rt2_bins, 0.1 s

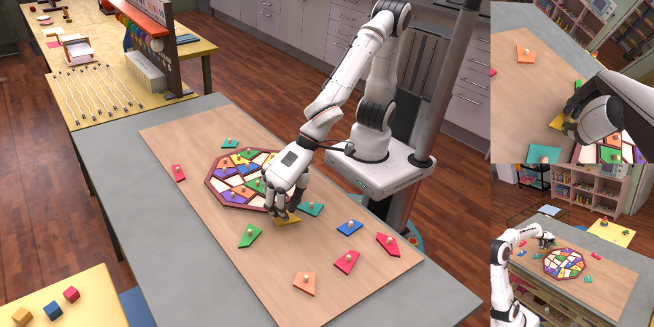R 603 193 47, 0 0 -100, 99 11 0, 14, tips 21 48 176, 34 83 178, 9 84 178, -14 57 93, -31 55 84. Base. Camera 1097 796 797, -41 -69 -60, -85 52 -1

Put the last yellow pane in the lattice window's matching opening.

0 128 128 127 128 128 128 244 128 129 128 128 127 128 128 127 128 128 128 128 128 128 128 128 128 128
